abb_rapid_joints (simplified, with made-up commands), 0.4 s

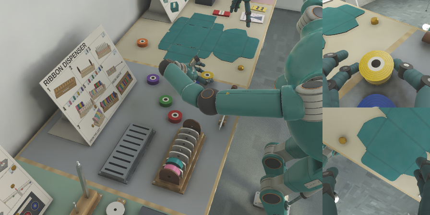R joints 126 114 -85 120 111 -96 89, 380 -402 983, 0 0 -100, 57 -82 -1, 126, tips 0 -75 146, 12 74 147, -12 74 147. L joints 96 20 -64 50 131 -83 -14, 468 -134 816, -60 -64 -48, -66 74 -15, 62, tips 0 35 145, 12 -54 146, -12 -33 147. Torso joints 383. Base. Camera 284 1079 1750, 23 -69 -68, -95 -31 -1
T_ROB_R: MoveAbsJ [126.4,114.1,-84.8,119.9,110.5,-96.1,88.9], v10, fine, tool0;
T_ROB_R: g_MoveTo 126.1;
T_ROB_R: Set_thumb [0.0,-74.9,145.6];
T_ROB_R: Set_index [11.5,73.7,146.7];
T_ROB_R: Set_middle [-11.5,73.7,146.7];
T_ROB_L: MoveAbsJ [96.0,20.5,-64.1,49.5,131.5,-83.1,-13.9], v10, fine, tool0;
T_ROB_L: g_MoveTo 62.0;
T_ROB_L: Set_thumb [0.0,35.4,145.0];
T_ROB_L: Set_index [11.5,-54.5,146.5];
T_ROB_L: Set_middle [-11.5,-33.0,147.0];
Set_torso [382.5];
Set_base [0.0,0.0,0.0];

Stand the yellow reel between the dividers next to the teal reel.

T_ROB_R: MoveAbsJ [126.4,114.1,-84.7,120.0,110.6,-96.2,89.0], v10, fine, tool0;
T_ROB_R: Set_middle [-11.5,73.6,146.8];
T_ROB_L: MoveAbsJ [102.0,30.1,-63.6,64.1,134.3,-80.8,-1.8], v300, fine, tool0;
T_ROB_L: g_MoveTo 47.6;
T_ROB_L: Set_thumb [0.0,26.4,143.5];
T_ROB_L: Set_index [11.5,-54.7,146.6];
T_ROB_L: Set_middle [-11.5,-17.9,143.6];
